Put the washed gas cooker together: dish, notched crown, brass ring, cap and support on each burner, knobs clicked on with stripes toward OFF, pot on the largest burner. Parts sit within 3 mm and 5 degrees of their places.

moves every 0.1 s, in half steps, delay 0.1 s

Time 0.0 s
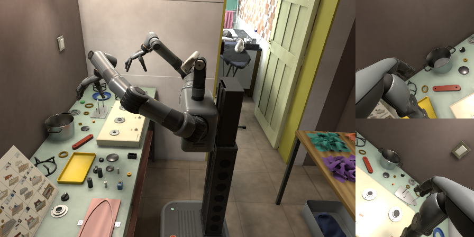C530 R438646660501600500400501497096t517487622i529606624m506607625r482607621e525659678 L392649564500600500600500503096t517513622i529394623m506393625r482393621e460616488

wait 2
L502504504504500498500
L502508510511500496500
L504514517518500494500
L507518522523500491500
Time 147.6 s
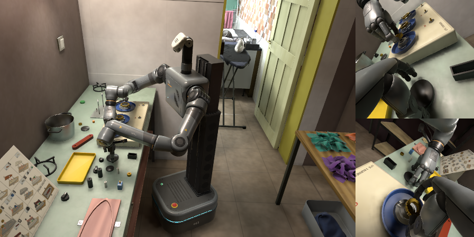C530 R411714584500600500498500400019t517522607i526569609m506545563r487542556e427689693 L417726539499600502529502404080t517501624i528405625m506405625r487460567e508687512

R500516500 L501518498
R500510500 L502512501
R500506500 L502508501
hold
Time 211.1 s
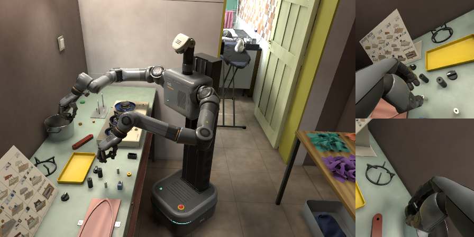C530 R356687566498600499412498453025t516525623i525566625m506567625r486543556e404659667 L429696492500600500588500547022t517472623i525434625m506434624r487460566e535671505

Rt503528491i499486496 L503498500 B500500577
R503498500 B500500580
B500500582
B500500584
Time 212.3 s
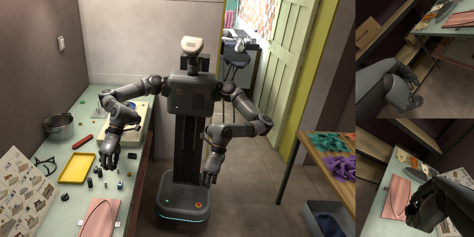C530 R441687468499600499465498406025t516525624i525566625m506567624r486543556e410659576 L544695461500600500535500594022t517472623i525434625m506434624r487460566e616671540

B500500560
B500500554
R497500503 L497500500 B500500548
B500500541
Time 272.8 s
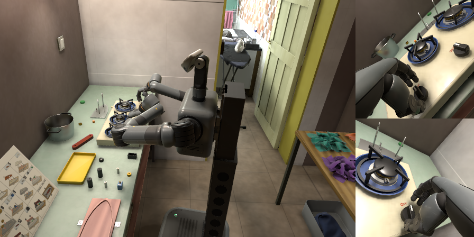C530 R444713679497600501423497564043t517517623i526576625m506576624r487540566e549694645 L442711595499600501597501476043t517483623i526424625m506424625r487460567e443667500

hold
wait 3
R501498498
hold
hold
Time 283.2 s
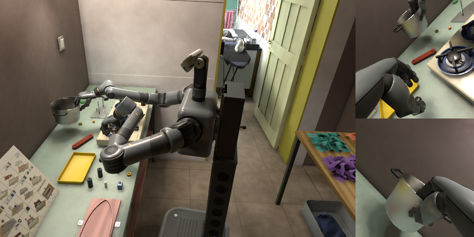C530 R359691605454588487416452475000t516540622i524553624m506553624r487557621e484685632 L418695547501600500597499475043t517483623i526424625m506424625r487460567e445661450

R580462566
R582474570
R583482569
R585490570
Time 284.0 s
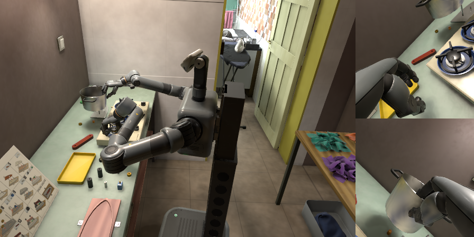C530 R394684635453587487416451477000t516540622i524553624m506553624r487557621e519681653 L418696547501600500597499475043t517483623i526424625m506424625r487460567e445661450

R584498571
R584498571500502503500 L501500498
R584494571
R584490571
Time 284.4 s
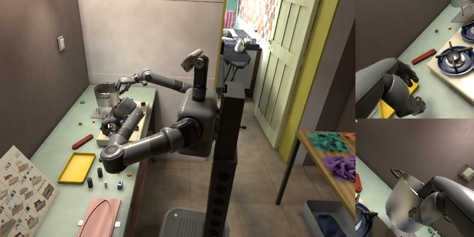C530 R412684650452587488416451478000t516540622i524553624m506553624r487557621e538678655 L418696547501600500597499475043t517483623i526424625m506424625r487460567e445661450

R584488571t510544470i498470482m500487493r501492497
R575484566499502502500
R564482557
R549484542
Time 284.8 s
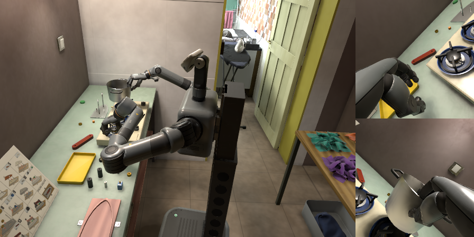C530 R428681664452587488416451478000t517540623i524553624m506552624r487557621e550680653 L418696547501600500597499475043t517483623i526424625m506424625r487460567e445661450

R532490527
R517492514
R506496505
hold
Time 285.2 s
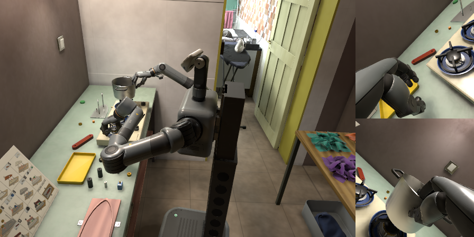C530 R434680669452587488415451479000t517540623i524553624m506552624r487556621e553681651 L418696547501600500597499475043t517483623i526424625m506424625r487460567e445661450

hold
R497510500500500500500
R496524502501500496500
R496532502
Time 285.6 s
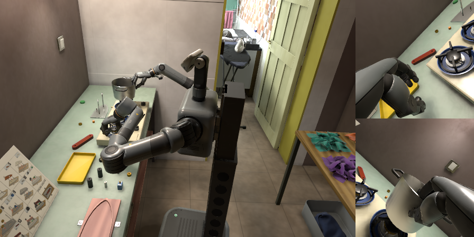C530 R433682669454588488415452479000t517540623i524553624m506552624r487556621e553681651 L418696547500600500597499475043t517483623i526424625m506424625r487460567e445661450

R497530500500500500500
R500524500
R503516500
R503510500
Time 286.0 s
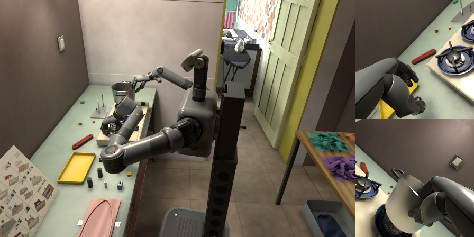C530 R433689670456589488414455478000t517540623i524553624m506552624r487556621e553682651 L418696547501600500597499475043t517483623i526424625m506424625r487460567e445661450

R501506498
hold
hold
hold
R500500497500500500500t507535480i498477487m500491494r500494497
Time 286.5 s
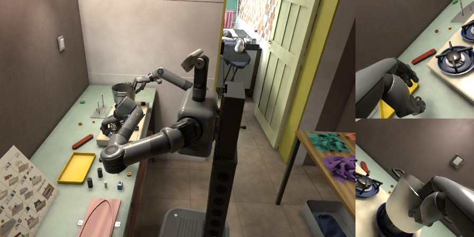C530 R433690670456589488414454478000t517540623i524553624m506552624r487556621e553683650 L418696547500600500597499475043t517483623i526424625m506424625r487460567e445661450

Rt502513495i499492496m500497498r500498499
R501500498t500499500i500501500m500501500r500501500
Rt500499500i500501500m500501500r500502500
Rt500498500i500501500m500502500r500502500
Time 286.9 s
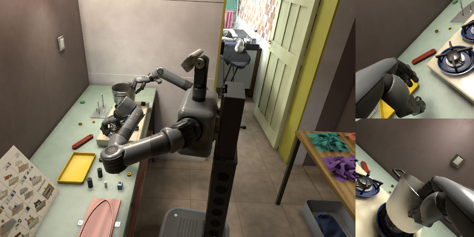C530 R433690669456589488413455478000t517538623i524555625m506554624r487557621e553683651 L418696547500600500597499475043t517483623i526424625m506424625r487460567e445661450

Ri500502500m500502500r500503500
Rt500495500i501505500m500506500r500505500
Rt500488500i501512499m500511500r499510500
Rt500484501i502516500m500516501r499512500
Rt500485500i501515500m500515500r499512500
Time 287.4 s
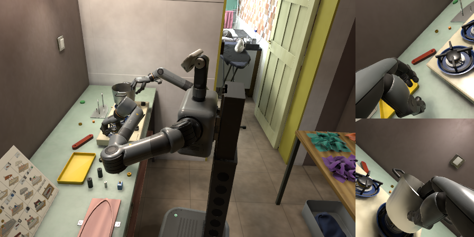C530 R433690669456589488414454478011t517533623i525560624m506560624r486563621e553683650 L418696547500600500597499475043t517483623i526424625m506424625r487460567e445661450

Rt500491500m500510500
hold
Ri500501500
hold
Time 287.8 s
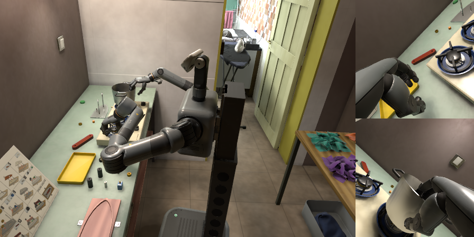C530 R433690669456589488414454478040t517519623i526575625m506575624r485575621e553683650 L418696547500600500597499475043t517483623i526424625m506424625r487460567e445661450

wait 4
R501498498
R501484498
R500466500
R500442500
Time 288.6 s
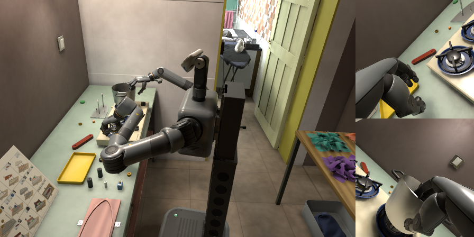C530 R433688669456589488414454479041t517518623i526575625m506575624r485575621e553683651 L418696547500600500597499475043t517483623i526424625m506424625r487460567e445661450

R506428502t500497500i500503500m500503500r500504500
R534430513t500495500i500505500m500505500r500505500
R563442525
R573454528
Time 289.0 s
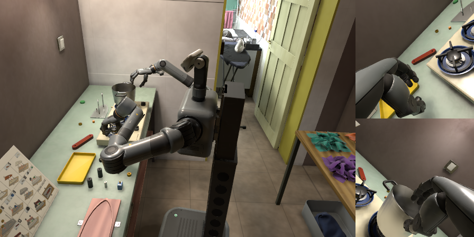C530 R438674671456589488414454478047t517515623i526578625m506578624r485579621e552679653 L418696547501600500597499475043t517483623i526424625m506424625r487460567e445661450

R569462527
R551472520
R531482513e515494497
R515490507
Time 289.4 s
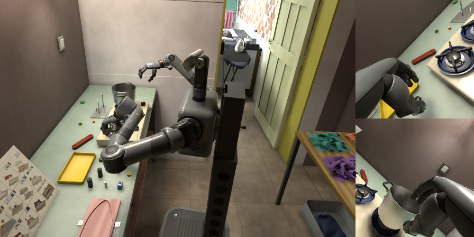C530 R451666676455589488414454479050t517513623i527580625m506580624r484580621e557680651 L419695547500600500597499475043t517483623i526424625m506424625r487460567e445661450

R506496502
hold
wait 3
R500502500
R497502500
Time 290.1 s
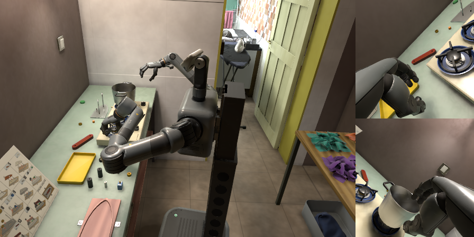C530 R452666677456589488414454479050t517513623i527580625m506580624r484580621e558679651 L418696547500600500597499475043t517483623i526424625m506424625r487460567e445661450

hold
R500500500
hold
hold
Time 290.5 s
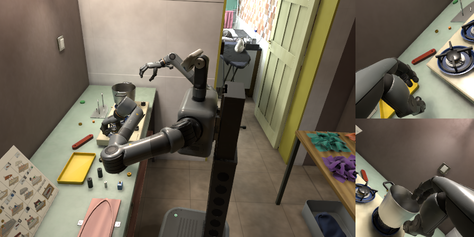C530 R451666677456589488414454479050t517513623i527580625m506580624r484580621e558679651 L418696547500600500597499475043t517483623i526424625m506424625r487460567e445661450

hold
hold
hold
hold
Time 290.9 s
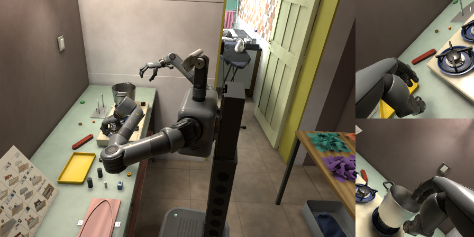C530 R452666677456589488414454479050t517513623i527580625m506580624r484580621e558679651 L418696547500600500597499475043t517483623i526424625m506424625r487460567e445661450

hold
hold
hold
hold
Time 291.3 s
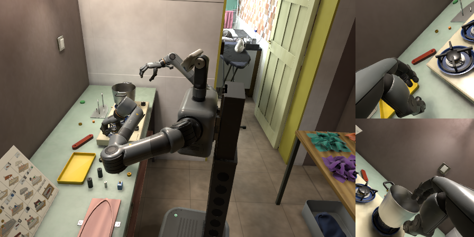C530 R452666677456589488414454479050t517513623i527580625m506580624r484580621e558679651 L418696547500600500597499475043t517483623i526424625m506424625r487460567e445661450

done
